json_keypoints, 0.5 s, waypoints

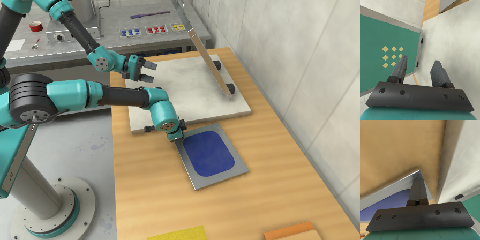R 841 -84 31, 28 33 -90, -13 94 30, 0. L 745 152 168, 95 -18 -27, -28 -5 -96, 55. Camera 798 -706 784, 5 68 -73, 100 -8 0
{"right": {"points": [807.2, -123.1, 139.2, 842.2, -93.5, 27.9, 839.5, -74.6, 33.9]}, "left": {"points": [631.2, 173.4, 200.5, 734.2, 150.2, 132.3, 755.3, 153.8, 204.2]}}

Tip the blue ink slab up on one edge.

{"right": {"points": [806.6, -129.9, 158.7, 846.6, -102.0, 48.6, 843.4, -82.8, 54.2]}, "left": {"points": [631.4, 173.4, 200.3, 734.4, 150.3, 132.1, 755.5, 153.8, 204.0]}}
